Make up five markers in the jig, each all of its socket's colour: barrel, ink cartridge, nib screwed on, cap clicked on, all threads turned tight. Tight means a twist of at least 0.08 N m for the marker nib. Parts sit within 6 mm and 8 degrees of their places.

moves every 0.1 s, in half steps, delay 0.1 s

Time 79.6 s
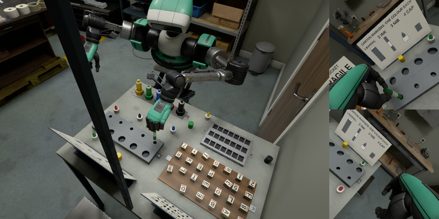C548 R422643437500600500458501409017t515524624i515569625m506543574r490540566l478539560e399624533 L495657373500600501558500582000t515463624i516440625m507456568r490460560l479460554e586627427

L488458596
L485466601m500500497r500499498l500499498
L484472603
L485476605e502476510
L485480607m500499499r499499499l500499499e498472511
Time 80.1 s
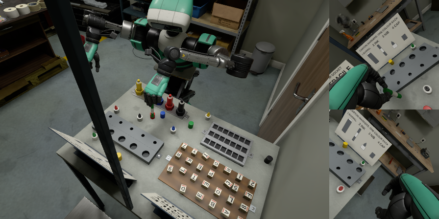C548 R422643437500600500458501409017t515524624i515569625m506543574r490540566l478539560e399624533 L492647398500600500558500582000t515463624i516440625m507456564r490459557l478459552e588622430

L484482608500500500500
L484486608
L484490608
L485494607e476470509
L485498601e474466511
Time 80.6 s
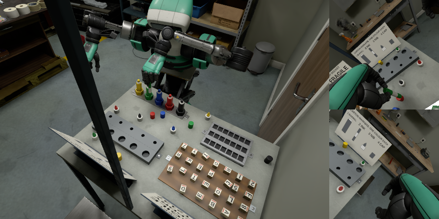C548 R422643437500600500458501409017t515524624i515569625m506543574r490540566l478539560e399624533 L488644427500600500557501582000t515463624i516440625m507455563r490458556l478458551e584614432

L486504592
L491512569
L494516543
L496510518
hold
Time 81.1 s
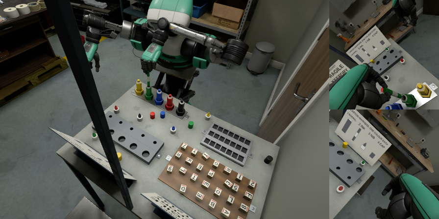C548 R421643437500600500458501409017t515524624i515569625m506543574r490540566l478539560e399624533 L485646445500600500557500582000t515463624i516440625m507455563r490458556l478458551e578610434

hold
hold
L501504502
L501508504498500501500
L501514504
L501518504
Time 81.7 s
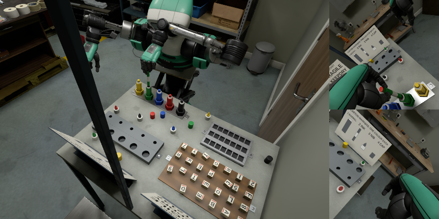C548 R422643437500600500458501409017t515524624i515569625m506543574r490540566l478539560e399624533 L485647446500600499558501582000t515463624i516440625m507455563r490458556l478458551e578610434

L501528502
L502540499
L502552499e504514492
L500560500e499514492
L500560500e495516491
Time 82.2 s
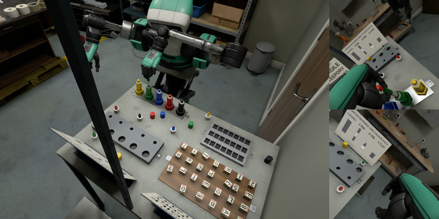C548 R422643437500600500458501409017t515524624i515569625m506543574r490540566l478539560e399624533 L485658446500600499557501582000t515463624i516440625m507455563r490458556l478458551e578614432

L501554502
L501538502
L500520500
L500508500
hold
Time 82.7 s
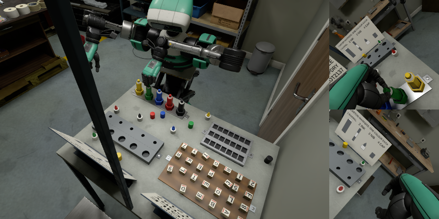C548 R422643437500600500458501409017t515524624i515569625m506543574r490540566l478539560e399624533 L485668446500600499557501582000t515463624i516440625m507455563r490458556l478458551e577617430

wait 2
L500498500t500495498i501505498
L500496500t500501500i500501500
L500492500i500499500
L500488500t500501500i500498500
L500476500t500502500i500498500
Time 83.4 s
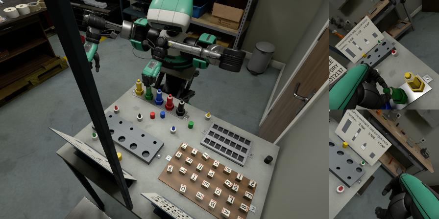C548 R422643437500600500458501409017t515524624i515569625m506543574r490540566l478539560e399624533 L485667446500600499557501582003t515465624i515438625m507455563r490458556l478458551e577616430

L499464498500494500500t500503500i500498500
L497450486500470500500t500510500i499493500m500500503r500501504l501502502
L494444477502448499500i499494500m500501504l500501503e463456520
L492454473502442499500i500497500m499500506r501502504l501502505e459458521
L494472477502450499500i500499500m499500506r500501505l500501504e463472515
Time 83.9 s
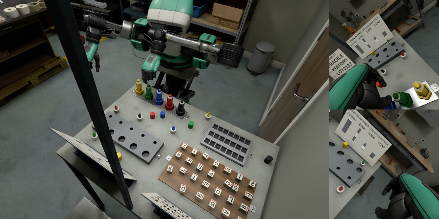C548 R422643437500600500458500409017t515524624i515569625m506543574r490540566l478539560e399624533 L484656442500600500535500594015t515474624i515431625m507456566r490459560l478459553e572609434

L497488486500470500500m500500503
Lm500500502r500499503l500500502
Lm500500502r500500502
Lr500500502l501500502
Lm500500503
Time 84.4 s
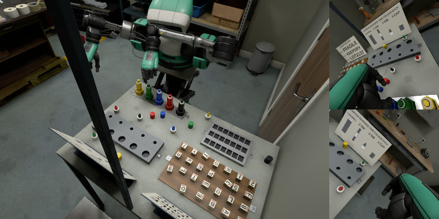C548 R422643437500600500458500409017t515524624i515569625m506543574r490540566l478539560e399624533 L484654440500600500517500598017t515475624i515431625m506456572r490460565l478460558e568607435

Lt500504501i500495501m500501506
Lt500515502i500483502m499497522l500501501
Lt500527501i503473501m498476543
Lt500531498i507475499m497448545
L500498500t501522497i507481497m501442527
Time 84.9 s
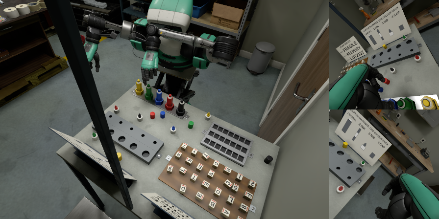C548 R422643437500600500458501409017t515524624i515569625m506543574r490540566l478539560e399624533 L484654440500600500518500598055t515496626i517407627m504445609r490460566l479461560e568607435

Li506491497m502464506
Lt500504499m502483499
hold
R498498501500498500500 Lt500498501i500501500m500504500
R489490506498490501500 Lt500492501i500506500m500512500
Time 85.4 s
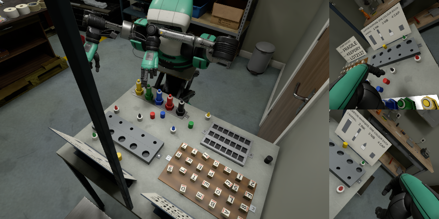C548 R422643437500600500458501409017t515524624i515569625m506543574r490540566l478539560e399624533 L484654440500600500518500598096t515512623i524399626m506394625r490460566l478461560e568607435

R476484511498482501500 Lt500488501i500508499m500512500
R451484524500472500500 L498496494500494500500t500487501m500512500
R431490533502466499500 L496494482500490500500i500508499m500512500
R420498537499464498500 L492500471500486500500i500511500m500512500
R424506536500464500500 L490508461500486500500t500497498i500513500m500510500
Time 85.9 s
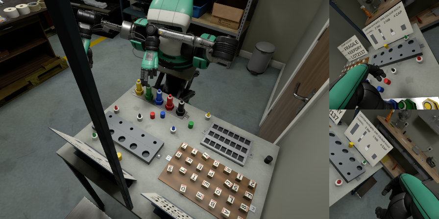C548 R410640443501600500479500402017t515524624i515569625m506543574r490540566l478539560e396630541 L483653437500600500513500599068t515496626i523411625m506414625r490460566l478461560e567607435

R442512527500468500500 L488518449500484500500t500493499i500505500m500505500
R464514517500476500500 L488524443500482500500t500490500i500504500m501503500
R484510508500486500500 L487528439500482500500t500499500e483512493
R494504502 L487532439498482501500t500497500i500505500m500504500r500500499l500500499e483512493
L487538439498482501500t500497500i500501500m500501500r500499500l501500500e480518490
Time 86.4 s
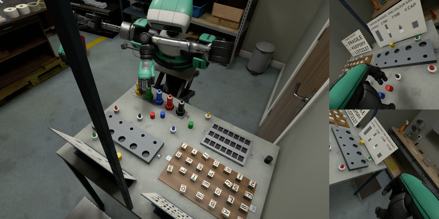C548 R399642448501600499501499400017t515524624i515569625m506543574r490540566l478539560e395634546 L479660421500600501496499600051t515489625i523423625m507423625r490460566l478461560e563611433

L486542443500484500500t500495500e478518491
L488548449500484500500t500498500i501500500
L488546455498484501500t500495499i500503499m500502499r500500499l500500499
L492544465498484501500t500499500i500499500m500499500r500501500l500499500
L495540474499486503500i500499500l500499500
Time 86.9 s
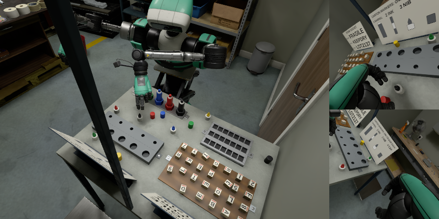C548 R399643448501600500501500400017t515524624i515569625m506543574r490540566l478539560e395634546 L476671409501600501482499598044t515483624i524425625m506424625r490459566l479461559e556616430

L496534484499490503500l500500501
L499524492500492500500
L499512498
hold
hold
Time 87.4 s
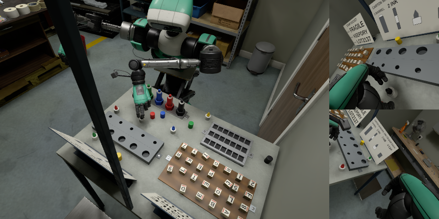C548 R399642448501600500501500400017t515524624i515569625m506543574r490540566l478539560e395634546 L475678406500600501475499597046t515484625i524423625m507422625r490460566l479461560e554619429

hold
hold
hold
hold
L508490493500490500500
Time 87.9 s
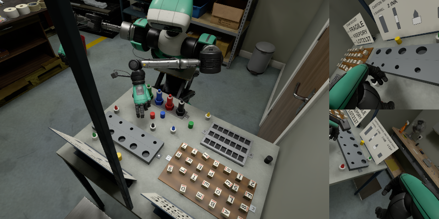C548 R399642448501600500501500400017t515524624i515569625m506543574r490540566l478539560e395634546 L475678406500600501475499597046t515484625i524423625m507422625r490460566l479461560e554619429

L519482482500478500500
L536480470500470500500
L548484462500466500500e515492501
L554494455500464500500
L552504456500464500500
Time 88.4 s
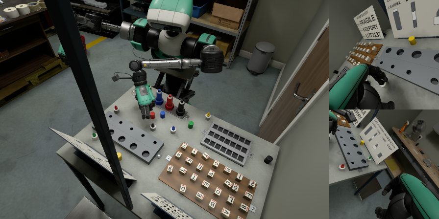C548 R399643448501600500501500400017t515524624i515569625m506543574r490540566l478539560e395634546 L484674399500600501453499588046t515484625i524423625m507422625r490460566l479461560e557618429

L537516467500470500500
L521522482499476498500
L509516495
L502506499500496500500
hold
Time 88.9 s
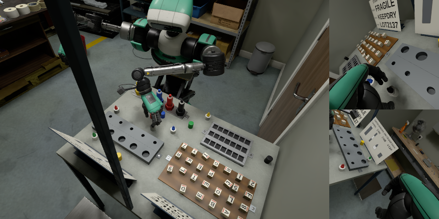C548 R399643447501600500501500400017t515524624i515569625m506543574r490540566l478539560e395634546 L491678393500600501436500577046t515484625i524423625m507422625r490460566l479461560e558621428

hold
L505504496
L510510492
L512518491
L511522494498500501500
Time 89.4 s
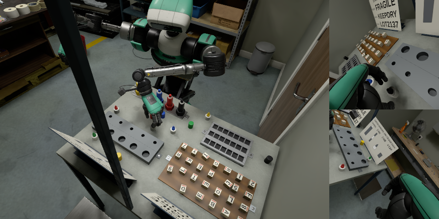C548 R399642448501600500501500400017t515524624i515569625m506543574r490540566l478539560e395634546 L492679392500600501436499577046t515484625i524423625m507422625r490460566l479461560e559622427

L505530496
L502534499
L500534500e494510496
L500528500e493506498
L501516502
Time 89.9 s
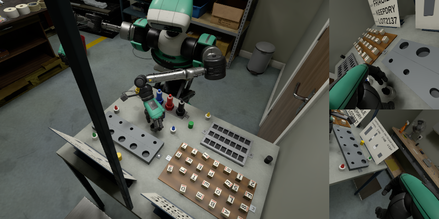C548 R399642447501600500501500400017t515524624i515569625m506543574r490540566l478539560e395634546 L493688391500600500436500577046t515484625i524423625m507422625r490460566l479461560e559625426

hold
hold
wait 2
L500500500t500497500i500502500m500503500
Lt500494500i500505500m500505500
Lm500505500
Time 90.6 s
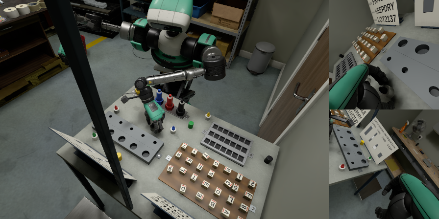C548 R399642448501600500501500400017t515524624i515569625m506543574r490540566l478539560e395634546 L493689392499600500436500577042t515482625i524425625m507425625r490460566l479461560e559625426

Lt500495500i500504500m500505500
Lt500495500i500504500m500505500
Li500504500m500505500
Lt500495500i500504500m500505500
Lt500495500i500504500m500505500
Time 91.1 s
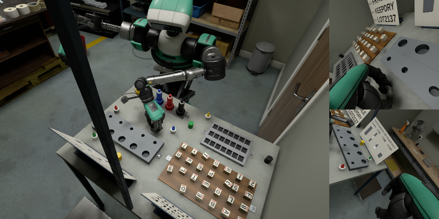C548 R399642448501600500501500400017t515524624i515569625m506543574r490540566l478539560e395634546 L493689392499600500436500577027t516475625i524432625m506433625r490460566l479461560e559625426

Lt499495500i500504500m500505500
L500496500t499500500i500504500m499500500
L500488500i500505500m500499499
L501474502502498499500t500494499i500501500m500503499l500500499
L509452507502488499500t501488497i499502499m500506499r500499498l500500498
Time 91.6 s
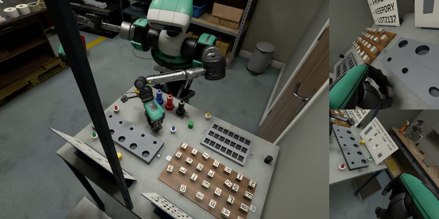C548 R399642447501600500501500400017t515524624i515569625m506543574r490540566l478539560e395634546 L493687392500600500435500576023t515474625i524436626m506435625r490460566l479461560e559624427

L518434515500480500500i499501499m500505499r500500497l501500497e504460516
L537426527500476500500i499503498m500505498r500500497e515432529
L553426540499472498500t501490498i499505499m500506498r500500497l501499497e527420539
Re501492504 L566432548500470500500t501489497m500507497r500500497e541430538
L573442555502472499500t501487497i499506499r500500497l500500498e555452529
